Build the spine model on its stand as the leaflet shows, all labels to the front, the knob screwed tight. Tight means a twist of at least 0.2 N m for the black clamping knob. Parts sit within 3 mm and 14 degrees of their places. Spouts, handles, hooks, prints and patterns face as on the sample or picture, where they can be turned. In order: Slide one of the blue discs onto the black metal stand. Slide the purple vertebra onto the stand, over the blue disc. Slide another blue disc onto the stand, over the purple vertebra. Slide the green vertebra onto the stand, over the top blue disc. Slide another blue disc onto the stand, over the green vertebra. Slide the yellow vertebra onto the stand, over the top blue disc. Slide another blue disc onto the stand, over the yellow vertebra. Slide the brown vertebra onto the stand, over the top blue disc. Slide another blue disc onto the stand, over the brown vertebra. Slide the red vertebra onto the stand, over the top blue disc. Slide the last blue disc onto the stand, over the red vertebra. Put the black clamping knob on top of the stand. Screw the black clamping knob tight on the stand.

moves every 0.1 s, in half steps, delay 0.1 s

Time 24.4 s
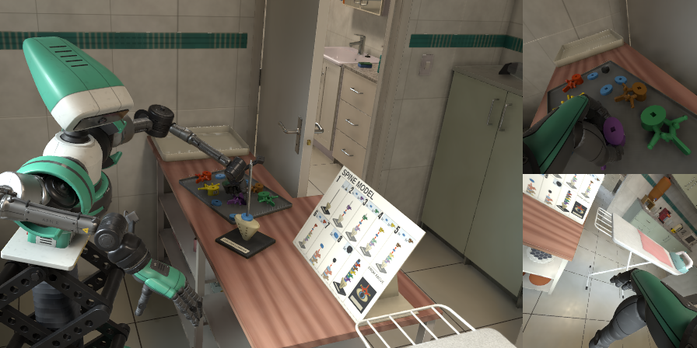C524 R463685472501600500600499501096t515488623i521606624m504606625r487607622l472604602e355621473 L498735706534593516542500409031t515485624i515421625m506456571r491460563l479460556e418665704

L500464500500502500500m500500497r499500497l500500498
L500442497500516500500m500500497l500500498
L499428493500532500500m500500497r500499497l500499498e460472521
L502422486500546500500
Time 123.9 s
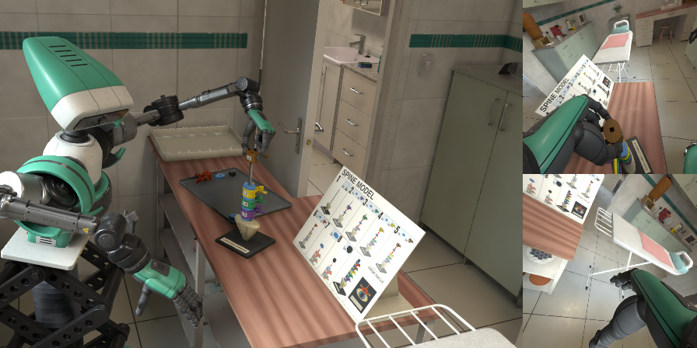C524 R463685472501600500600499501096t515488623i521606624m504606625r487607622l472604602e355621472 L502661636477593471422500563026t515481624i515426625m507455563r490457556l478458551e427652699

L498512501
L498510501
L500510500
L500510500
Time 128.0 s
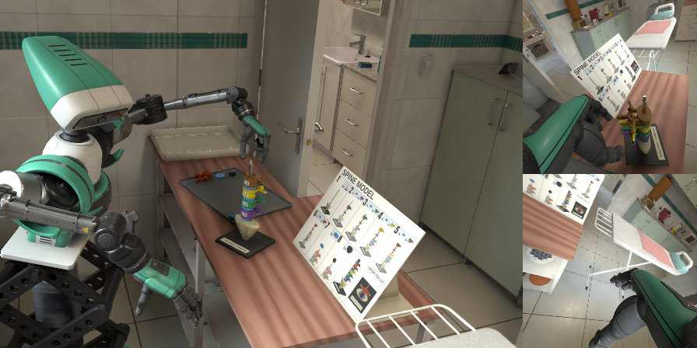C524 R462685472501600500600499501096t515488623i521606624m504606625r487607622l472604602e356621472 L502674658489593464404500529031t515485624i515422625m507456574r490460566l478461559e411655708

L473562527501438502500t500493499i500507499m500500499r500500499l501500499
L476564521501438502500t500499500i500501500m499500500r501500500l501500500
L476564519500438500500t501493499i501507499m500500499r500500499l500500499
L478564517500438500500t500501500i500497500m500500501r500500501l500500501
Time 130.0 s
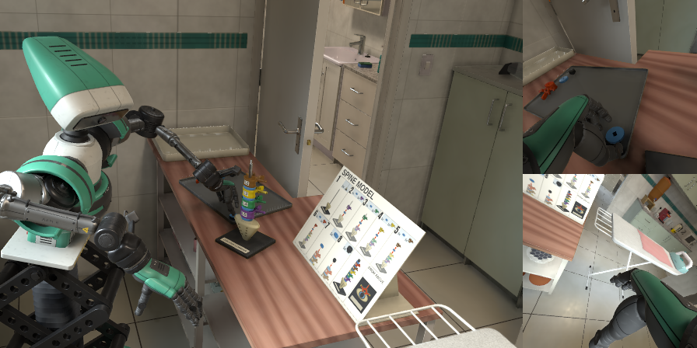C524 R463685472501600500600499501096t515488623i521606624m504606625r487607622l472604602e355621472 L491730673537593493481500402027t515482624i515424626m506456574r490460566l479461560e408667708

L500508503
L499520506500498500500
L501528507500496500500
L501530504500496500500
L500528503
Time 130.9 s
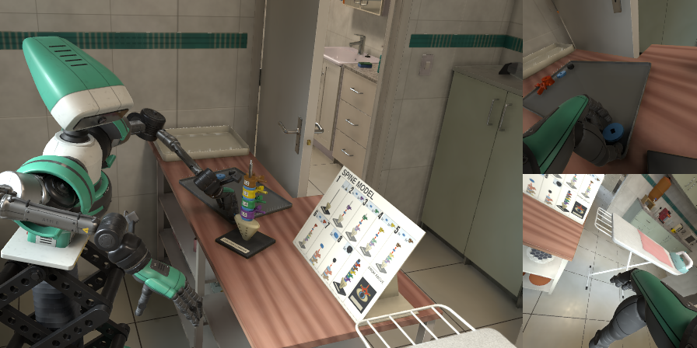C524 R462685472501600500600499501096t515488623i521606624m504606625r487607622l472604602e355621472 L491737674537593494483500401027t515482624i515424626m506456574r490460566l479461560e409670708

L500504500t500497501i500504500
Lt500492501i500509500
Lt500497500i500504499
Lt500489498i501509498m500500498r500500498l500500498
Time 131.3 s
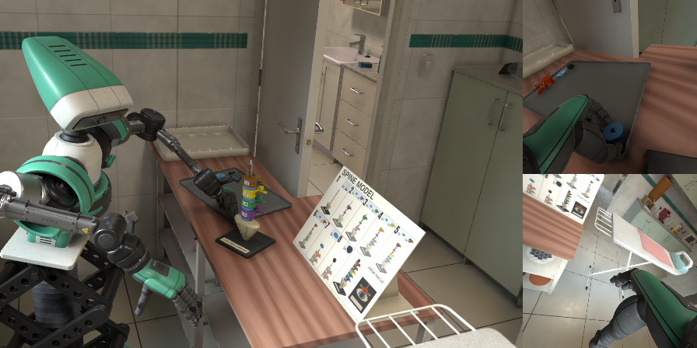C524 R462685472501600500600499501096t515488623i521606624m504606625r487607622l472604602e355621472 L491737674537593493483500402021t515479625i515430626m506456574r490460566l479461560e409670708

Lt501483496i502514496m500500497r500500497l501500497
Lt501483496i502515496m500500497r500500497
Lm500500497r500500497l501499497
Li502513497m500500497r500500497
Lm500500497r500500497l500500498
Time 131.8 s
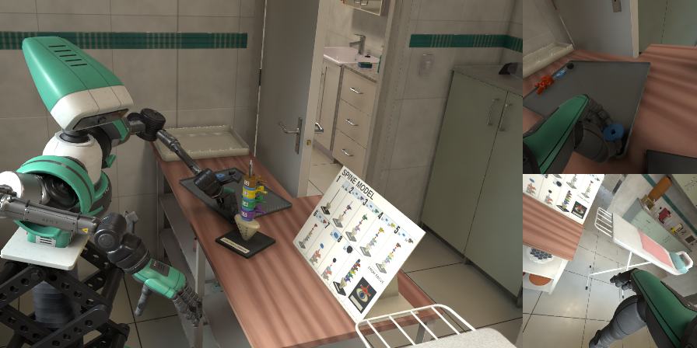C524 R462685472501600500600499501096t515488623i521606624m504606625r487607622l472604602e355621472 L491737674537593493483500401015t516475624i515434624m507456571r490460563l479461556e409670708

Lm500500497r500500497l500500498
hold
L498502501t500487497i501511497m500500497r500499497l500499498
L498490501t500490498i501509498m500500497l500499498
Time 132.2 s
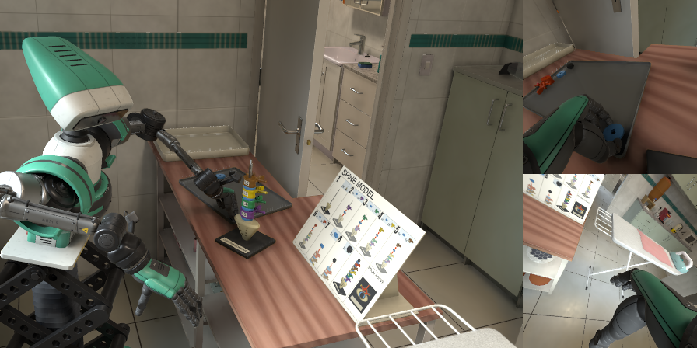C524 R462685472501600500600499501096t515488623i521606624m504606625r487607622l472604602e355621472 L491737674537593493483500401015t516475624i516434625m507456566r490460559l479460553e409670708

L498470501t499491498i500507498m500500497
L501438502t499494499i500505499m500499498r500499499l500499499
L502412499t500497500i500502500m500499500r499498500l500499500
L502390499m500500502r499499501l500500501e491466507
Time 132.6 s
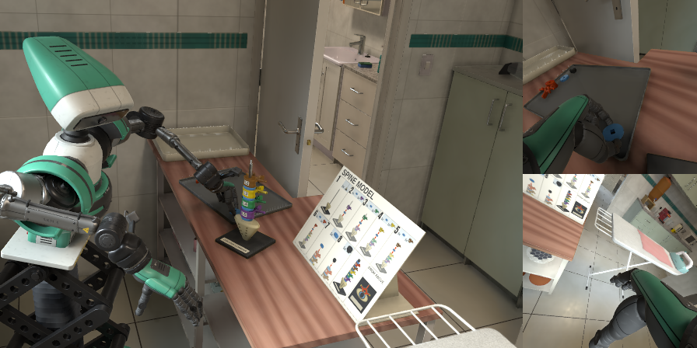C524 R463685472501600500600499501096t515488623i521606624m504606625r487607622l472604602e355621472 L491729675537593494483500401016t515475624i515433625m507455563r490458557l478459552e408668708

L502380499m500501503r500500502l501501502e495462507
L501376502t501496499i501506499m500501503r500501502l501501502
L500384500
L500394500
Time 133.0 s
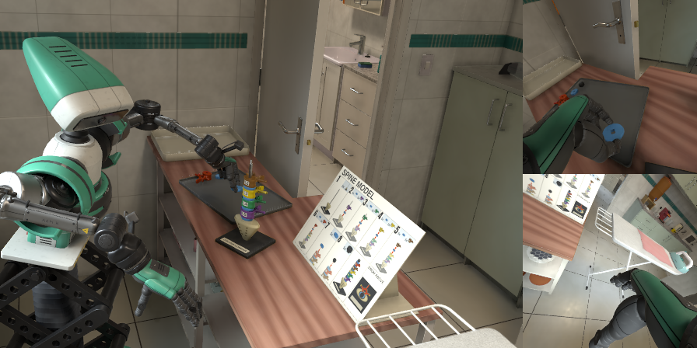C524 R462685472500600500600500501096t515488623i521606624m504606625r487607622l472604602e356621472 L491705674537593494483500401016t515475624i515432625m507456566r490459559l479460554e407661710

L500416500t500495499m500500501r500500501l500500501
L500440500t500494499
L503462500t500495499
L502482499
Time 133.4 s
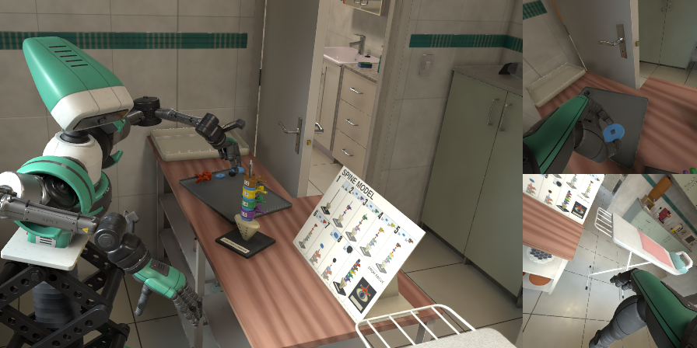C524 R462685472501600500600499501096t515488623i521606624m504606625r487607622l472604602e355621473 L491689674537593494483500401016t515475624i515433625m507457567r490459560l478460555e407658710

L500494500
hold
hold
L502498499
L507490492500504500500
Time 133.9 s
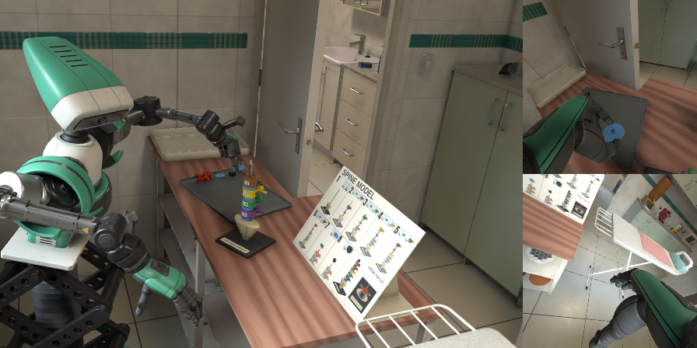C524 R463685472501600500600499501096t515488623i521606624m504606625r487607622l472604602e355621473 L491688674537593494483500401016t515475624i515433625m507457567r490459560l478460555e408658709

L515472480500510500500e517484492
L524448466500516500500e529478488
L531426452500522500500e538468483
L531410440498528501500e544456475
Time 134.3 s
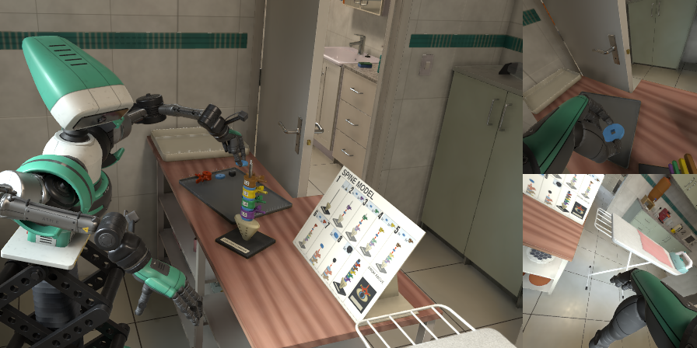C524 R462685472501600500600499501096t515488623i521606624m504606625r487607622l472604602e356621472 L495678668536593490473500404016t515475624i515433625m507457567r490459560l478460555e413654707

L528390432500532500500e542442472
L519378427499534498500e538436470
L507376425499534498500e528432468
L498378430499534498500e519432470
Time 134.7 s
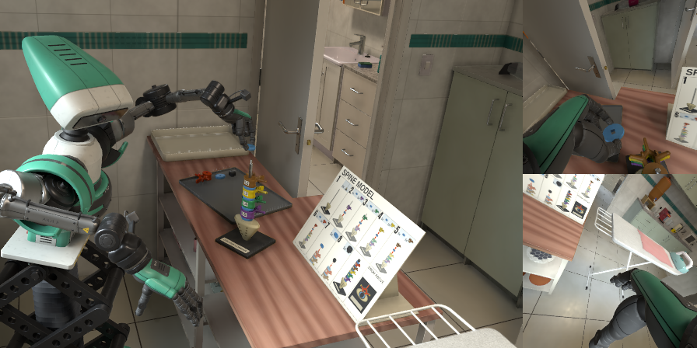C524 R463685472501600500600499501096t515488623i521606624m504606625r487607622l472604602e356620472 L499658655533593483454500411016t515475624i515433625m507457567r490459560l478460555e419645703

L490392439500530500500e511436471
L488408449500524500500e506446475
L487434464500518500500e501460482
L491464479499510498500e498478491
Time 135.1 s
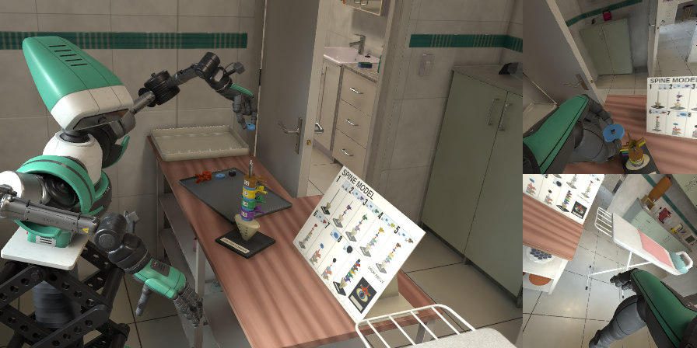C524 R463685472501600500600499501096t515488623i521606624m504606625r487607622l472604602e356621472 L497637642529593477437500422016t515475624i515433625m507457567r490459560l478460555e422631697

L497488492499504498500
L500498500
hold
hold
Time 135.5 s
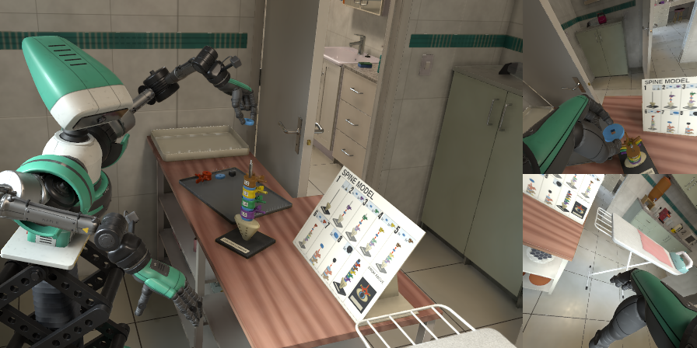C524 R463685472501600500600499501096t515488623i521606624m504606625r487607622l472604602e356620472 L496634641529593476435500424016t515475624i515433625m507457567r490459560l478460555e422629695

L498516501
L498536501
L500566503
L501588502
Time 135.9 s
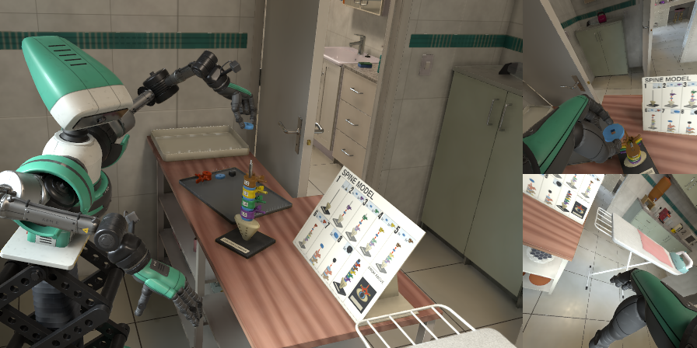C524 R462685472501600500600499501096t515488623i521606624m504606625r487607622l472604602e356621472 L496639641529593476435500424016t515475624i515433625m507457567r490459560l478460555e422630697

L500594500500500503500
L497584500e488526517
L497562500
L498540501
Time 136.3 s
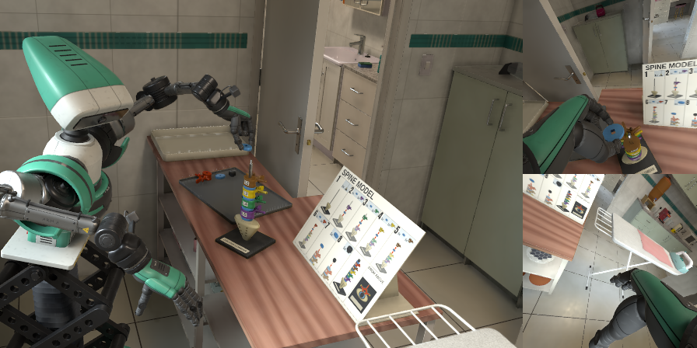C524 R463685472501600500600499501096t515488623i521606624m504606625r487607622l472604602e356621472 L496657641528593476435499424016t515475624i515433625m507457567r490459560l478460555e420637700

L500518500
hold
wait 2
L502498499
L505498496
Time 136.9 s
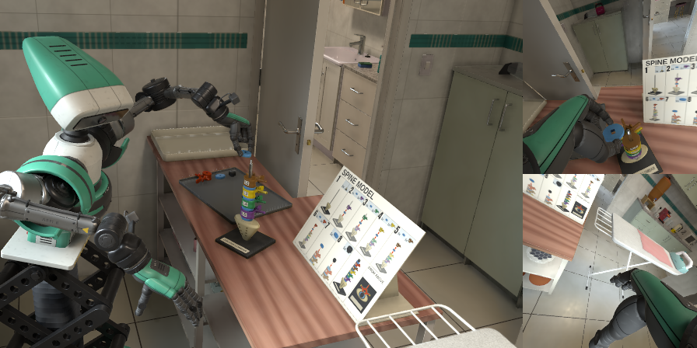C524 R463685472501600500600499501096t515488623i521606624m504606625r487607622l472604602e355621472 L496661641528593476435499424016t515475624i515433625m507457567r490459560l478460555e419639701

L507500492502498499500
L508500491
L508500491
L508498494
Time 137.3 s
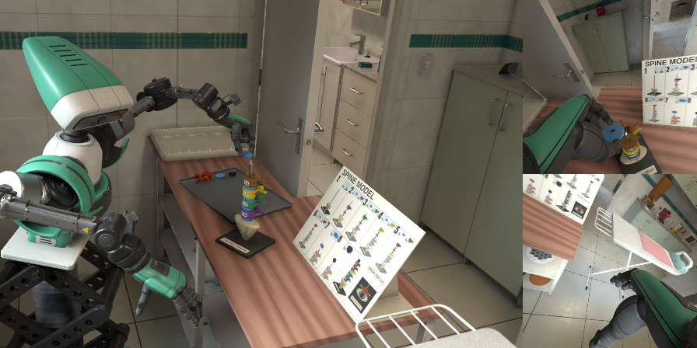C524 R463685472501600500600499501096t515488623i521606624m504606625r487607622l472604602e355621472 L498661640528593476436500423016t515475624i515433625m507457567r490459560l478460555e421638700

L508498494499498498500
L507498492
L508500491500498500500
L508500491
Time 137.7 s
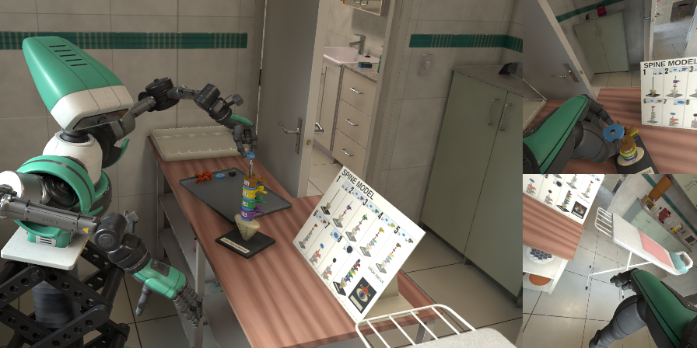C524 R463685472501600500600499501096t515488623i521606624m504606625r487607622l472604602e356621472 L499661638529593476437500423016t515475624i515433625m507457567r490459560l478460555e423638699

L508500491500498500500
L507500492
L505502493500498500500
L505506496
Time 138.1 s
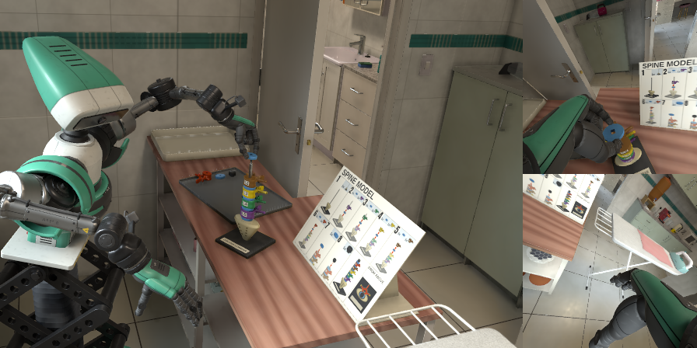C524 R463685472501600500600499501096t515488623i521606624m504606625r487607622l472604602e355621472 L501661636529593477437500422016t515475624i515433625m507457567r490459560l478460555e425637697

L502510499
L500512500
L500510500
L500510500
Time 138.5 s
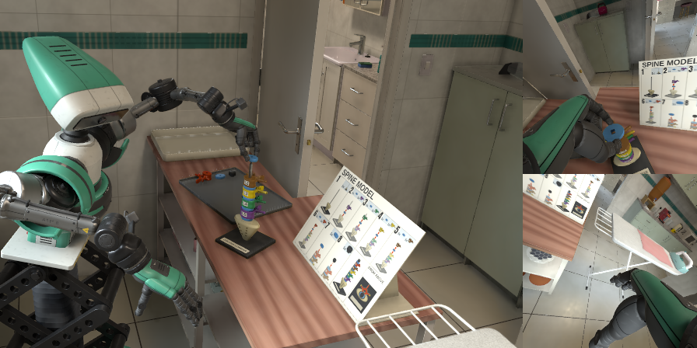C524 R463685472501600500600499501096t515488623i521606624m504606625r487607622l472604602e356621472 L501663636529593477438500422016t515475624i515433625m507457567r490459560l478460555e426638697

L500510500
L498510501
L498510501
L500512500
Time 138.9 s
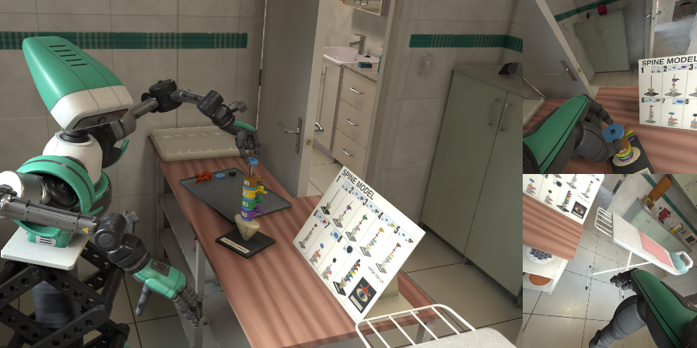C524 R463685472501600500600499501096t515488623i521606624m504606625r487607622l472604602e355621472 L502665636529593477438500422016t515475624i515433625m507457567r490459560l478460555e426639697

L500512500
L500512500
L500508500
hold
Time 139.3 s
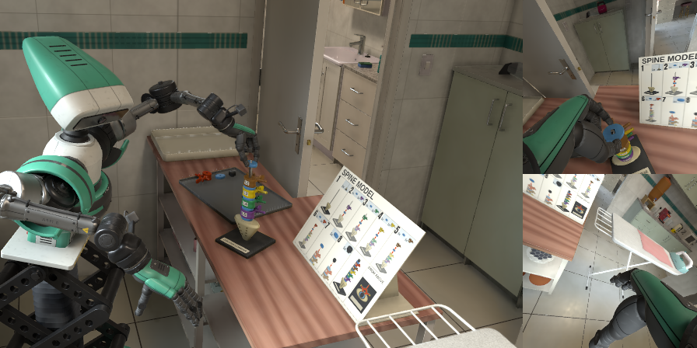C524 R463685472501600500600499501096t515488623i521606624m504606625r487607622l472604602e356621472 L502667636529593477438500422016t515475624i515433625m507457567r490459560l478460555e426640697

hold
hold
L498510501
L498524501
L500538500
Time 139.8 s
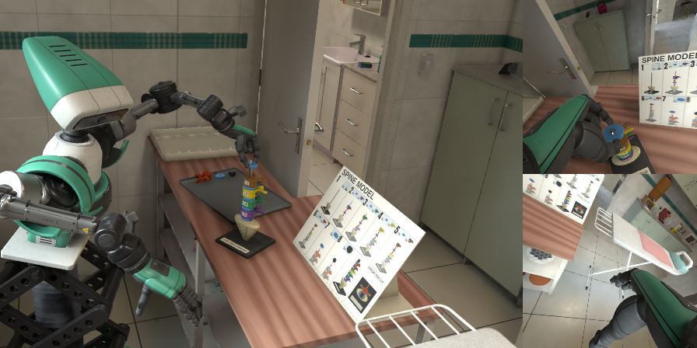C524 R463685472501600500600499501096t515488623i521606624m504606625r487607622l472604602e356621472 L501668636529593477438500422016t515475624i515433625m507457567r490459560l478460555e425640697

L500544500e499510506
L500538500e498506504
L498524501t501496500i500503499
L498510501t500499500i500501500
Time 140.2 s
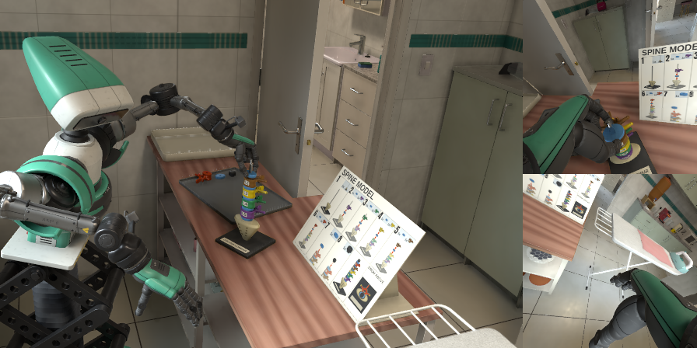C524 R463685472501600500600499501096t515488623i521606624m504606625r487607622l472604602e355621472 L502676636529593477438500422016t515475624i515433625m507457567r490459560l478460555e425642698

Lt500501500i500499500
L500502500i500499500
Lt500502500i500498500
Lt500502500i500497500
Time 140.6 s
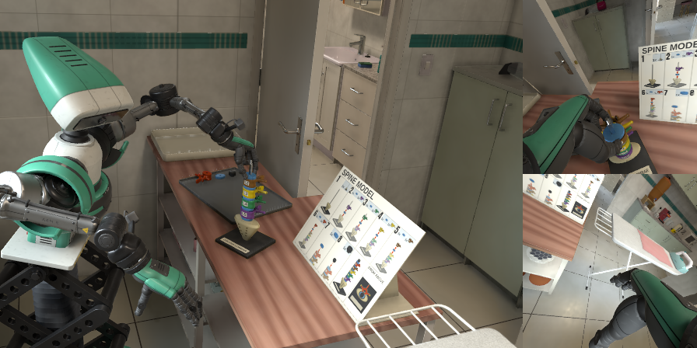C524 R463685472501600500600499501096t515488623i521606624m504606625r487607622l472604602e355621473 L501678636529593477438500422018t516477624i515431625m507456568r490459560l478460555e425643698

Lt500506500i500493500m500500501r500500501l500500501
Lt500505500m500500504r500500502l500501502
Lm500500505l501501503
Lr500500502
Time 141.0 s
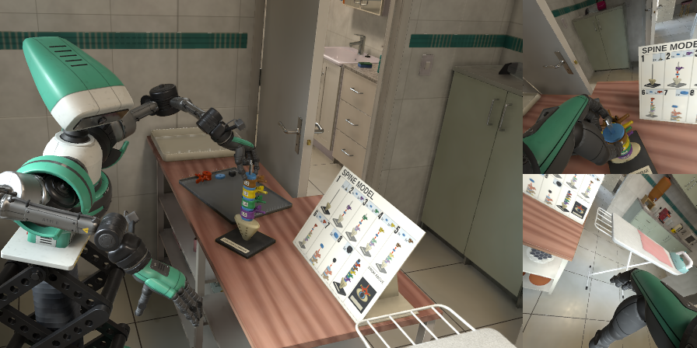C524 R463685472501600500600499501096t515488623i521606624m504606625r487607622l472604602e355621473 L501678636529593477438500422027t515482624i515425625m507457570r490459562l478460556e425643698

Lm500500503r500500502
Lr500500502l500500502
hold
Lr500501501
Lr500501501
L500496500
L495482504
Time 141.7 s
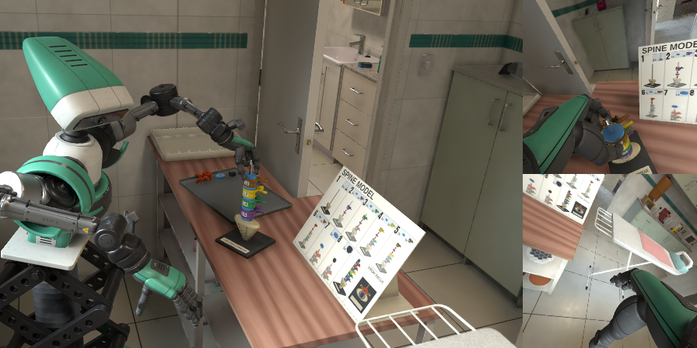C524 R463685472501600500600499501096t515488623i521606624m504606625r487607622l472604602e355621473 L501678636529593477438500422028t515483624i515424625m507457574r490459565l478461559e425643698

L484466512r500500501
L458458538
L434464565
L429492594498498501500
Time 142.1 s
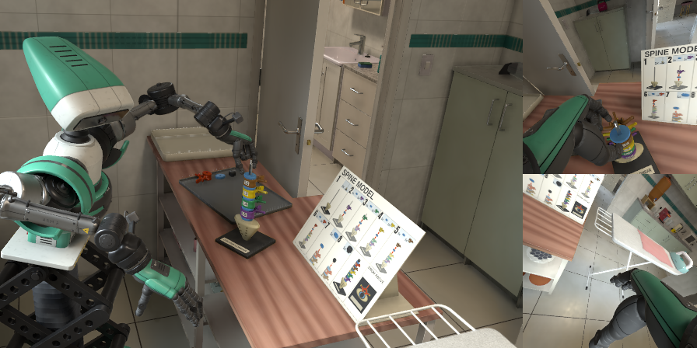C524 R463685472500600500600500501096t515488623i521606624m504606625r487607622l472604602e355621473 L498672639529593477438500422028t515483624i515424625m507457574r490460566l479461559e421642701

L440524614t500497500i500503500
L454550623500496500500t500495500i500505500
L463558624500496500500i500505500
L466560621501496502500t500495500i500505500
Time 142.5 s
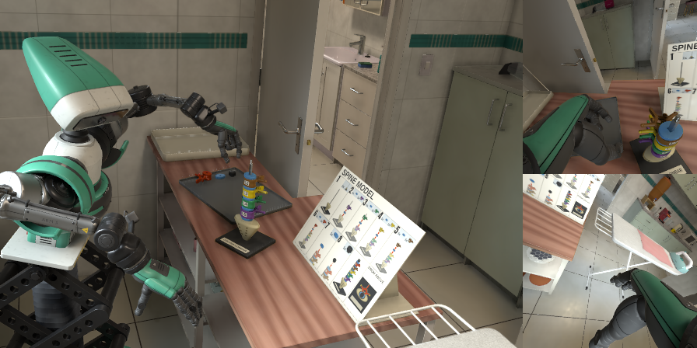C524 R462685472501600500600499501096t515488623i521606624m504606625r487607622l472604602e355621472 L486675661530593477439500421024t516480624i515427625m507457574r490460566l479461559e398651712

L464560622501496502500t500496500i500505500
L464560622500496500500t500496500i500505500e389536495
Re497504500 L464560622500494500500t499496500i500505500e400534487
L464558622t499495500i500505500e415526483
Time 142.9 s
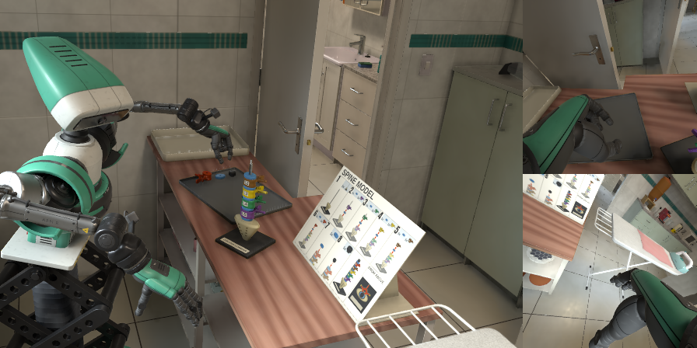C524 R462685472501600500600499501096t515488623i521606624m504606625r487607622l472604602e355621473 L479688686530593478441500419016t516475625i515433626m507457574r490460566l479461559e373659714

L467558623500496500500t499495500i500505500e424516481
L464560622502494499500t500495500i500506500e438514480
L464560622t500495500i500506500e451514483
L464558622500496500500t500495500e466512486
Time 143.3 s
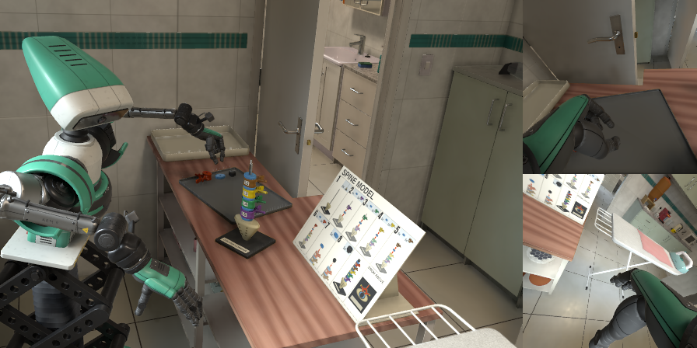C524 R462685472501600500600499501096t515488623i521606624m504606625r487607622l472604602e355621472 L472700711531593479444500417007t515469625i515439626m507457574r490460566l479461559e358663710

L467558623500494500500t500495500i500503500
L466562621t501497499i501504499r500500499
L466562616502494499500t501495498i501506498m500500497r500500497l500500498
L470564600t500499500i500499500m499500500r500501500l501500500e508504504
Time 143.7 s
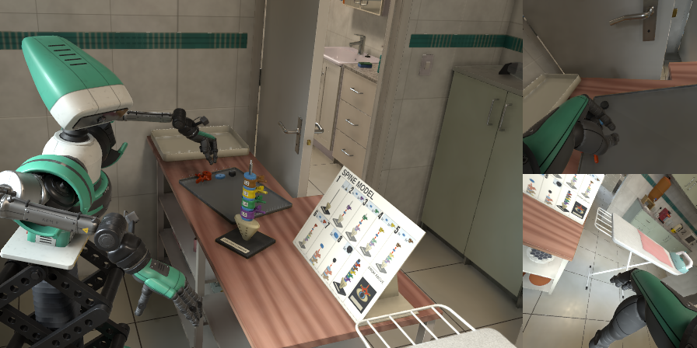C524 R462685472501600500600499501096t515488623i521606624m504606625r487607622l472604602e355621472 L465712736531593479446499416000t515463624i516445626m507457574r490460566l479461559e353664708

L475564578r500500501l500500501e512506506
L484552551501498502500m500500502e512504506
L492536529i500499500e509500505
L499520511
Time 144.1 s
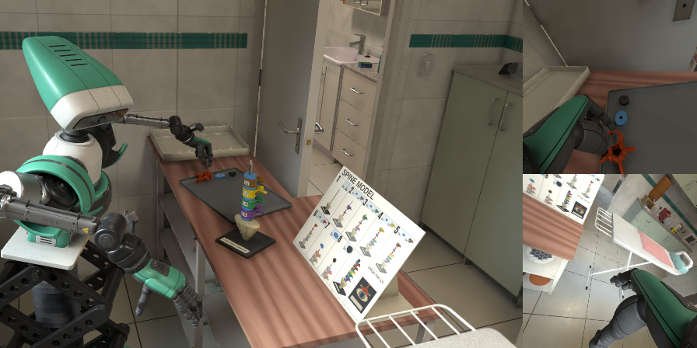C524 R463685472501600500600499501096t515488623i521606624m504606625r487607622l472604602e355621472 L460726754531593480448499415000t515463624i516444626m506457574r490460566l478461560e355665709

hold
hold
hold
L500500500
L500506500
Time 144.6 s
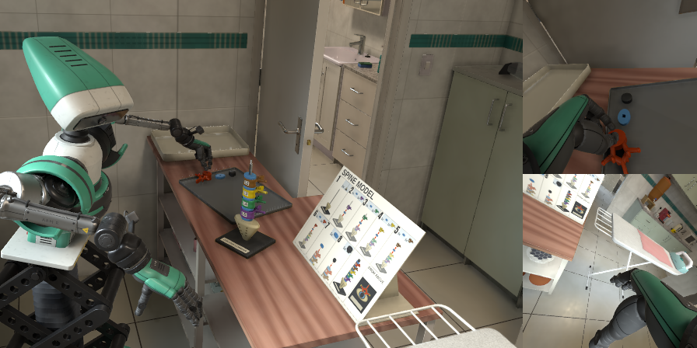C524 R462685472501600500600499501096t515488623i521606624m504606625r487607622l472604602e355621472 L460728755531593481448500414000t515463624i516444625m506457574r490460566l478461560e356665709

L499510498
L499510498
L500510500
L500510500
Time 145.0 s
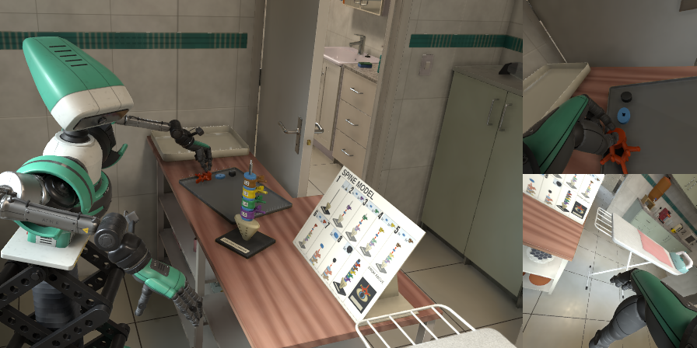C524 R463685472501600500600499501096t515488623i521606624m504606625r487607622l472604602e355621472 L459729755531593481448500414000t515463624i516444625m506457574r490460566l478461560e356665709

L502510499
L500500500
L500500500500500500500
hold
